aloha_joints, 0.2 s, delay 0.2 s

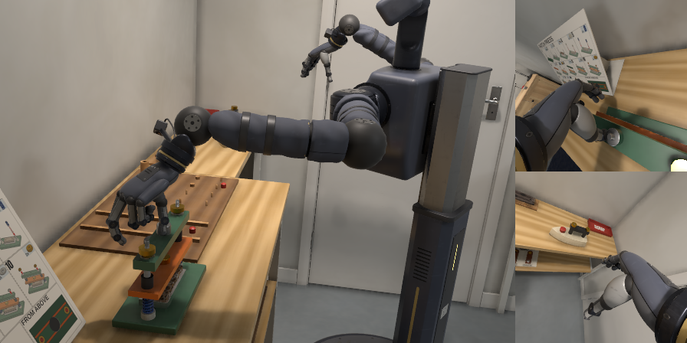R joints 90 65 -61 107 -106 89 -142, 537 -321 281, 0 0 -100, 100 1 0, 96, tips 15 -12 123, 21 106 124, 4 106 125, -13 107 122, -28 104 102. L joints 86 127 -83 89 68 -65 42, 160 807 160, 0 0 -100, -25 -97 0, 61, tips 2 -8 122, 23 -84 125, 6 -84 125, -10 -41 66, -21 -39 60. Torso joints 670. Base. Camera -583 1398 621, 59 -74 -33, -77 -64 6
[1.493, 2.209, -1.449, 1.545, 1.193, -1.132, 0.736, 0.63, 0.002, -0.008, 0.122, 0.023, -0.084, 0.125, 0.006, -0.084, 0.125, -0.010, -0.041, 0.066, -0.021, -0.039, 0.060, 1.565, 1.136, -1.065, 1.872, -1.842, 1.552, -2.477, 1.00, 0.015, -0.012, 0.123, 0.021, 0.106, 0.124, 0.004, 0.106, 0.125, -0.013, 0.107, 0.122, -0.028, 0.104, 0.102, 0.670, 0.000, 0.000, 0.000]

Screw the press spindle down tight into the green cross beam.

[1.495, 2.217, -1.449, 1.652, 1.153, -1.167, 0.842, 0.57, 0.019, -0.014, 0.124, 0.023, -0.084, 0.125, 0.006, -0.084, 0.125, -0.010, -0.040, 0.065, -0.021, -0.039, 0.060, 1.572, 1.146, -1.069, 1.878, -1.835, 1.551, -2.479, 1.00, 0.015, -0.012, 0.123, 0.021, 0.106, 0.124, 0.004, 0.106, 0.125, -0.013, 0.107, 0.122, -0.028, 0.104, 0.102, 0.669, 0.000, 0.000, -0.003]
